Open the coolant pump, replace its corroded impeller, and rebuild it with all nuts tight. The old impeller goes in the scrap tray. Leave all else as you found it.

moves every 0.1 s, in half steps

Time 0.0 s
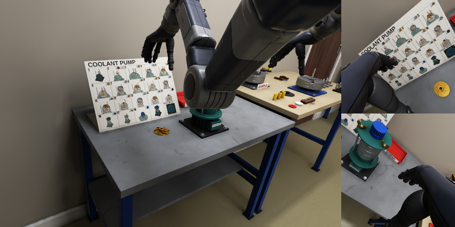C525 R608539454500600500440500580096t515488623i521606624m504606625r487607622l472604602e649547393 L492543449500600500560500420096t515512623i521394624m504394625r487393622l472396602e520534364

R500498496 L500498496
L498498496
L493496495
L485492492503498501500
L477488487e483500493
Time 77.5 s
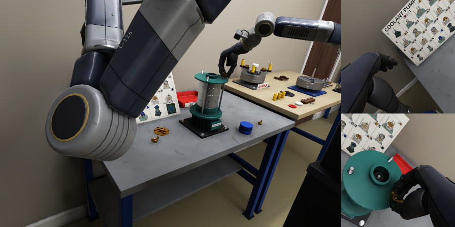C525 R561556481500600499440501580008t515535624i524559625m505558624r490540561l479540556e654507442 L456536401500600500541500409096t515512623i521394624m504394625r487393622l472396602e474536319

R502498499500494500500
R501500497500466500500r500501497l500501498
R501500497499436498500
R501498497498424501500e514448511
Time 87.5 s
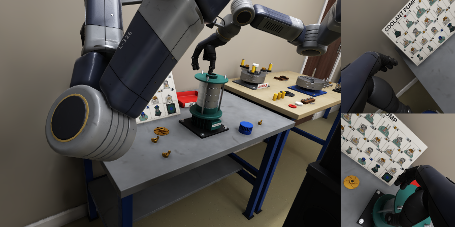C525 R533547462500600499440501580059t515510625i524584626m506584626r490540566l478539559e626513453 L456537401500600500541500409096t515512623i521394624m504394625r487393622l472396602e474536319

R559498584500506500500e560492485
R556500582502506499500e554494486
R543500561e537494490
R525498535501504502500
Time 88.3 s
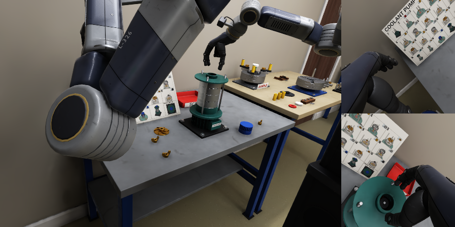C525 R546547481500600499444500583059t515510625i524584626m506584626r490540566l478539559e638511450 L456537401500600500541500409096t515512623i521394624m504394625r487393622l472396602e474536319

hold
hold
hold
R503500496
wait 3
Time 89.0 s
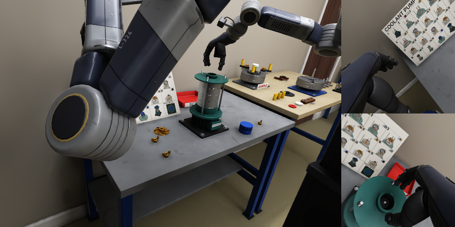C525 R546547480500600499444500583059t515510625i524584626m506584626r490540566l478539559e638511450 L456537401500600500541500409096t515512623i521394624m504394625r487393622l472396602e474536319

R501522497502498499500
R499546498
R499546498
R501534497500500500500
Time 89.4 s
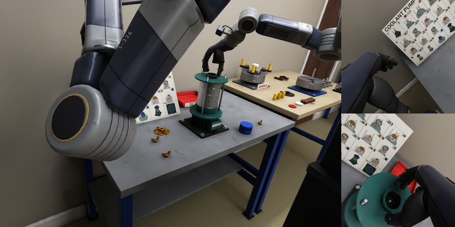C525 R545554480500600500443500582059t515510625i524584626m506584626r490540566l478539559e638515448 L456537401500600500541500409096t515512623i521394624m504394625r487393622l472396602e474536319

R504518498
R502504499
R501500497
Rt500504500i500497500m500495500
Rt500512500i500489500m500488500
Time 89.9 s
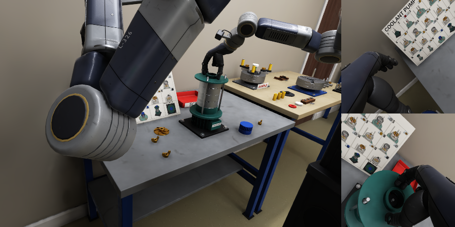C525 R546557480500600500444500583057t515511625i524583626m506583626r490540566l478539559e638516447 L456537401500600500541500409096t515512623i521394624m504394625r487393622l472396602e474536319

Rm500488500
Rt500502500i500496500m500499500
Rt502520495i499494498m499491496r500500498l501500499
Rt504541485i498483495m499481492r500500497l501500497
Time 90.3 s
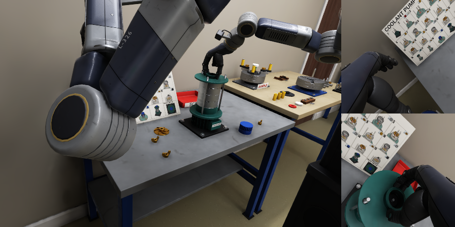C525 R546557480500600500443500582043t515518624i524576625m506576625r490540565l479539559e638516447 L456537401500600500541500409096t515512623i521394624m504394625r487393622l472396602e474536319

Rt506554474i497474492m499473489r500500497
Rt506551475r500500497l501500497
Rt506553474i497470491m500469488r500500497
Rr500500497l500500498
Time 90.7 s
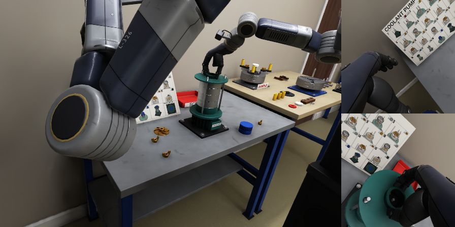C525 R546557480500600500444500583041t516519624i524575625m507576625r490540561l479539555e638517447 L456537401500600500541500409096t515512623i521394624m504394625r487393622l472396602e474536319

Rt506553473r500500497l500500498
Rt505552475i496473492m498471488l500500498
R501492497t504546480i496477493m498474490r500501497l500501498e501490506
R502480499t503543482i497478494m498476491
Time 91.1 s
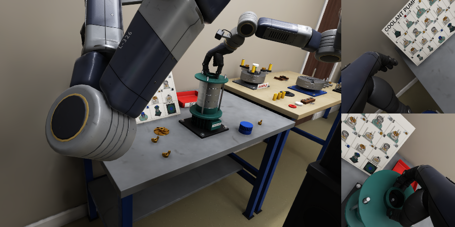C525 R546556480501600500444501583042t515519624i524575625m506576625r490540558l479540552e638516447 L456537401500600500541500409096t515512623i521394624m504394625r487393622l472396602e474536319

R502466499t504541484i497479495m499477492l500501499
R501456497t503541485r499501499l500501499
R515454508i497480495
R545456526i498479495r500501499l500501499
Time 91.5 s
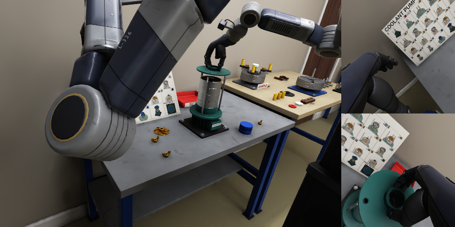C525 R548548482500600500443500582042t515519624i524575625m506576625r490541557l478541551e639512449 L456537401500600500541500409096t515512623i521394624m504394625r487393622l472396602e474536319

R572464544r500502499e554476483
R588482554t504543483i497478494m500476491e562482472
R595496557e559492465
R595500557e551494465
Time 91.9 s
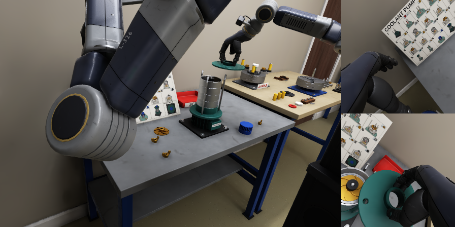C525 R567545494500600500443500582042t515519624i524575625m506576625r490543556l478542551e652509443 L456536401500600500541500409096t515512623i521394624m504394625r487393622l472396602e474536319

R589510555t504545481i497477494m499475491e543498465
R579534549t504546481i497476494e529512465
R564562537e517524467
R544586525e505534470
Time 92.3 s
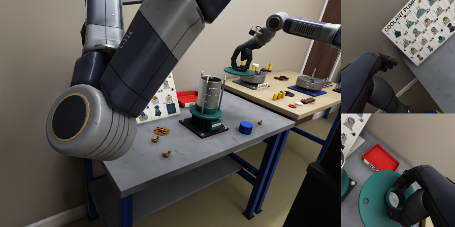C525 R583555504500600500443501582041t514519624i524575625m505576625r490543556l478542551e659511435 L456536401500600500541500409096t515512623i521394624m504394625r487393622l472396602e474536319

R528598515e493542474
R517604507t505544482i498477494e486544478
R511604503e482542482
R504604500e477540485
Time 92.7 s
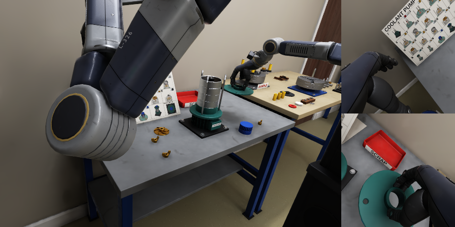C525 R586579506500600499443501582041t515519624i524575625m505576625r490543556l478542551e657521430 L456537401500600500541500409096t515512623i521394624m504394625r487393622l472396602e474536319

R501604497t504543483i497478494e474536489
R501606497e469534491
R501606497e466532495
R499604498e462530501
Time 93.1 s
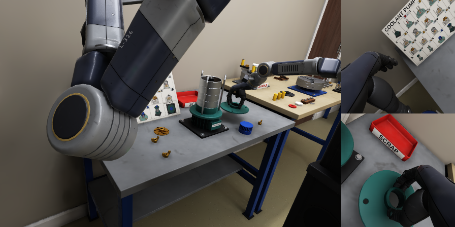C525 R587603506500600499443501582042t514519624i524575625m505576625r490543556l478542551e650528427 L456537401500600500541500409096t515512623i521394624m504394625r487393622l472396602e474536319

R501588497e466524504
R501554497e476514506
R501524497e487506505
hold
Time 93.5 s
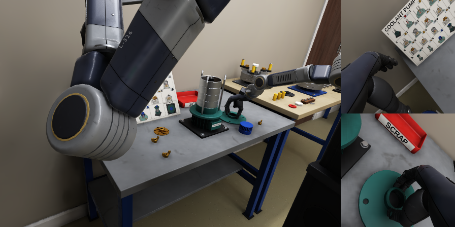C525 R587614506500600500443500582041t514519624i524575625m505576625r490543556l478542551e645532428 L456536401500600500541500409096t515512623i521394624m504394625r487393622l472396602e474536319

hold
hold
R500498500
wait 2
R499496498
Rt503534489i498483496m501481494
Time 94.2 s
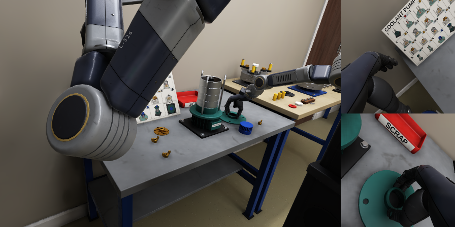C525 R586614506500600500443500582042t514519624i524575625m505576625r490543556l478542551e645532428 L456537401500600500541500409096t515512623i521394624m504394625r487393622l472396602e474536319

Rt501512498i499494499m500493499
Rt500499500i500501500m500501500
R501496497t500498500i500502500m499502500
Rt500498500i500503500m500503500
Rt500497500i500504500m500504500
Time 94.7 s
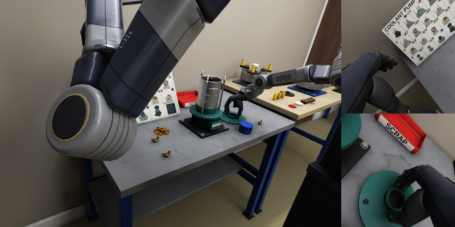C525 R586614506500600500443500582048t514515624i524578625m505579626r490543556l478542551e645532428 L456536401500600500541500409096t515512623i521394624m504394625r487393622l472396602e474536319

Rt500490500i500509500m501509500r500498503l500498504
Rt501493500i500506500m501506500r500497504l500499503
Rt501497500i500502500m501501500r500500505l501498506
Rr500500503l501500503
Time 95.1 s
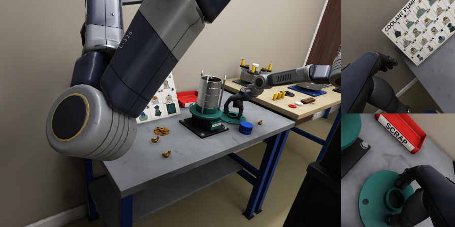C525 R586614506500600500443500582062t515508625i524585626m506585626r490541560l478540555e645532428 L456537401500600500541500409096t515512623i521394624m504394625r487393622l472396602e474536319

Rt500501500l500500503
Rt500501500r500500502l500500502
Rr500500502
Rr500500502
Rr500500502l501500501
R501490497t500499500i500501500m500501500
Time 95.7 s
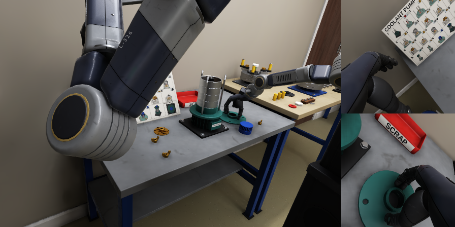C525 R586614506500600500443500582060t515509625i524584626m506584626r490541564l478540559e645532428 L456537401500600500541500409096t515512623i521394624m504394625r487393622l472396602e474536319

R501454497500504500500
R500416500500510500500t500504500i500496500m500495500r500499501
R500398500500518500500t500512500i500488500m500488500r500499501e525488492
R501396497500524500500i500488500m500488500e521490496
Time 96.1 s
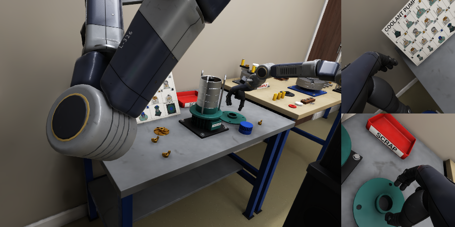C525 R586599506500600500450500587050t515513625i524579626m506579626r490540566l479540559e649530426 L456537401500600500541500409096t515512623i521394624m504394625r487393622l472396602e474536319

R501396497500524500500t500511500i500493500m500494500e513490500
R499396498500524500500t500503500i500495500m500495500e507488510
R494398496499526498500t500503500e503484519
R489400492499526498500t500504499i500496499m500496499e498480526
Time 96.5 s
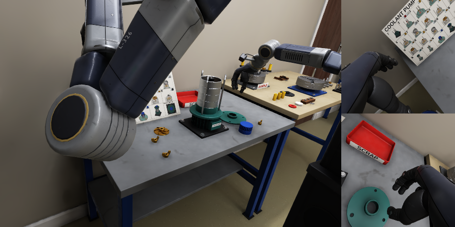C525 R586576506500600500468500595033t515522625i524570626m506570626r490540566l479540559e652528427 L456537401500600500541500409096t515512623i521394624m504394625r487393622l472396602e474536319

R483400489500524500500t501516496i499492498m500492497r500500498l500500498e492476533
R476402483498526501500t500501500i500501500m500501500r500500501l500499500e485476541
R462410475498536501500i500503501m500503501r500500501e467478553
R449422466499548498500
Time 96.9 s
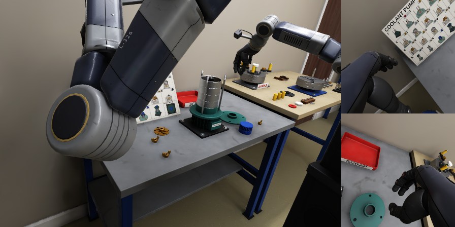C525 R581555503500600500490500600026t515527624i524568625m506568625r490540566l479539559e648523435 L456536401500600500541500409096t515512623i521394624m504394625r487393622l472396602e474536319

R432446456499554498500l500500501
R420470449500556500500
R414488443500556500500e384494551
R414498443499554498500e380490542
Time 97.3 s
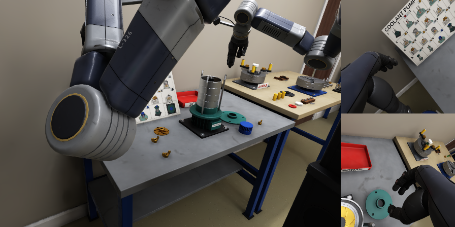C525 R567547494500600500527500596029t515525624i524569626m506569625r490540566l479539560e628521447 L456537401500600500541500409096t515512623i521394624m504394625r487393622l472396602e474536319

R424502449497546499500e401462544
R438502458498540501500e432408560
R450500465500536500500e442386557
R464502474500530500500e445418533
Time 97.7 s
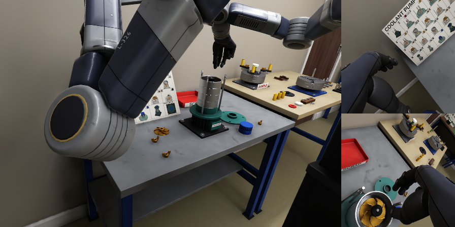C525 R550547483500600501560499580030t515525624i524569626m506569625r490540566l479539560e610506458 L456537401500600500541500409096t515512623i521394624m504394625r487393622l472396602e474536319

R475508482498522501500e457458513
R487508489498512501500e475484504
hold
hold
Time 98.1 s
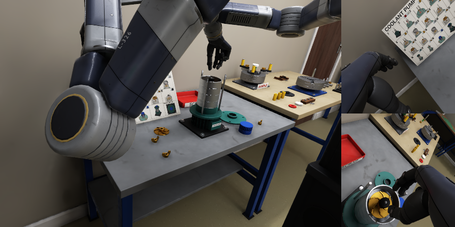C525 R546548480501600500568500573030t515525624i524569626m506569625r490540566l479539560e604500460 L456537401500600500541500409096t515512623i521394624m504394625r487393622l472396602e474536319

hold
R504498498500500500500
R502500499
R501516497e498498501
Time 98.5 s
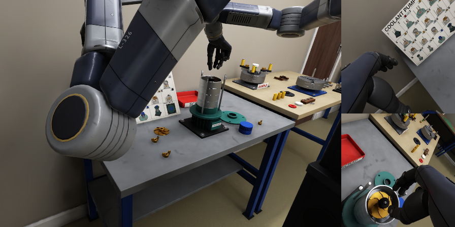C525 R546548480501600500568500573030t515525624i524569626m506569625r490540566l479539560e604500460 L456537401500600500541500409096t515512623i521394624m504394625r487393622l472396602e474536319

R501536497e501494502
R504544498e499492503
R504544498e499490503
R504536498e496498500
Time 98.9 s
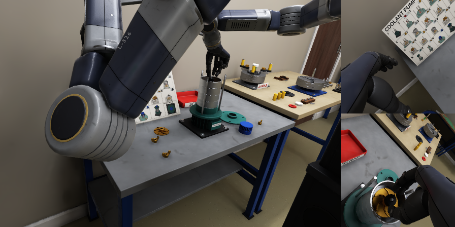C525 R546556480501600500568500573030t515525624i524569626m506569625r490540566l479539560e604499460 L456537401500600500541500409096t515512623i521394624m504394625r487393622l472396602e474536319

R502526499e499506498
R502514499499500503500e499506498
R504504498
R504500498500500500500
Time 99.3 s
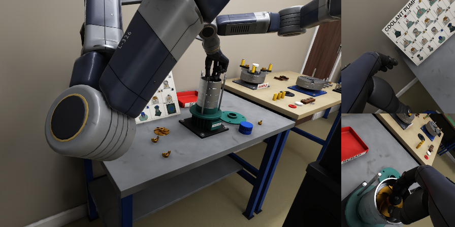C525 R546561480500600500568501573030t515525624i524569626m506569625r490540566l479539560e604500460 L456537401500600500541500409096t515512623i521394624m504394625r487393622l472396602e474536319

hold
Rt500503500i500497500m500497500
Rt500505500i500494500m500495500
R502498499t500505500i500494500m500495500
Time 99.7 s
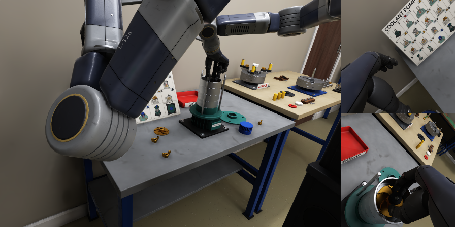C525 R546561480500600500568500573024t515527624i524567626m506566626r490540566l479539560e604500460 L456537401500600500541500409096t515512623i521394624m504394625r487393622l472396602e474536319

Rt500505500i500494500m500495500
Rt500506499i500497499m500497499
R502498499500498500500t503527490i498487495m500488494r500500497l500501498
R502500499500492500500t506544477i496478490m499480489l501500497
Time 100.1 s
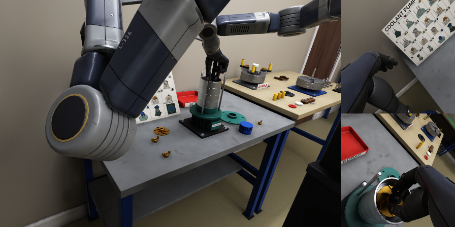C525 R546561480500600500567500574018t515530624i524563625m506563625r490540565l478539559e604500460 L456537401500600500541500409096t515512623i521394624m504394625r487393622l472396602e474536319

R502498499501460502500t507547473i496475489m499478488r500500497l501501497
R502498499501420502500t507549470i497473488m499476487r500500497l501501497e565472509
R504498498500398500500t506548471i498471487r500500497
R505496497500392500500t503545473i499471487m504481490r500500497l500500498e597456500
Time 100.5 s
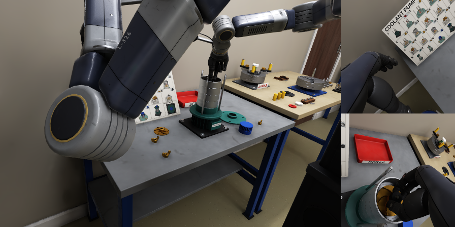C525 R546562480500600500513500599014t522533624i523564625m503559624r490540561l479540555e616495461 L456537401500600500541500409096t515512623i521394624m504394625r487393622l472396602e474536319

R502496499501390502500t498542476i499473488m503484491r500500497l500500498
R499498498499392503500t496538480i496478491m501485492l500500498e593456484
R498498496498398501500t494532485i497482493m499487494r500501497l500501498
R502498495500406500500t493526489i499484495m500490496l500501498e550436488
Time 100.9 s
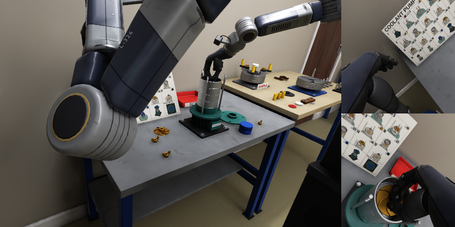C525 R546561480501600500439501579016t517532624i525564625m506563625r490541558l479541552e636485459 L456537401500600500541500409096t515512623i521394624m504394625r487393622l472396602e474536319

R502498495499418503500t494523491i498486496m499490496e513422495
R501498497499440503500t497521492r499501499l500501499e489424501
R502498499498458501500t500521492m500486494
R504498500500464500500t502523491i497487495r500501499
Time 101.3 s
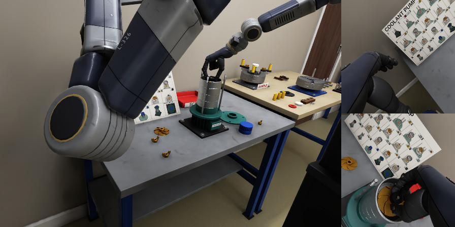C525 R546561480500600500411500545017t512532624i525563626m505564625r490542556l478542551e636469458 L456537401500600500541500409096t515512623i521394624m504394625r487393622l472396602e473537319

R503498501500464500500t503527489i497485494m500484493r500502499
R503498501500464500500t504532486i496482493m500482492
R503498501500456500500t504535483i496481492m500481491e540598491 Le500500500
R503498501498446501500e535626484
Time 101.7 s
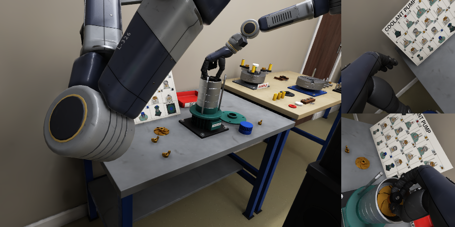C525 R546561480500600501401500515016t513532624i525562625m506564625r490543556l478542551e640478457 L456537401500600500541500409096t515512623i521394624m504394625r487393622l472396602e474537319

R503498501498440501500e508620485
R501498502500432500500t504534484e478600491
R501498502499414498500t504533485i496482493m500482492
R501498502497400499500t504531486m500483492
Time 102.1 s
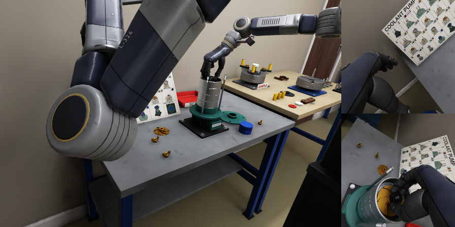C525 R546561481500600501409500458016t514532624i525563625m507564625r490543556l478542551e637498456 L456536401500600500541500409096t515512623i521394624m504394625r487393622l472396602e474536319

R500498500497392499500t503530487i496483493m499483493
R502498499499390498500t503529488i496483494m499484493e380486528
R501498497499392498500t502528489e372468523
R500498496499404498500t501519493i498489496m500490496
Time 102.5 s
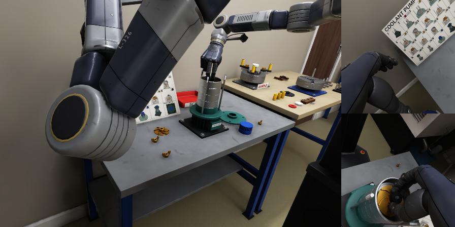C525 R546561481499600501467500406017t515531624i525563626m507564625r490543556l478542551e613496461 L456537401500600500541500409096t515512623i521394624m504394625r487393622l472396602e474536319

R502498495499444498500t500505499i500497499m500497499
R502498495499478498500t500499500i500501500m499501500
Rt500498500i500503500m500503500
R503498496499510498500t500498499i499504500m500504500
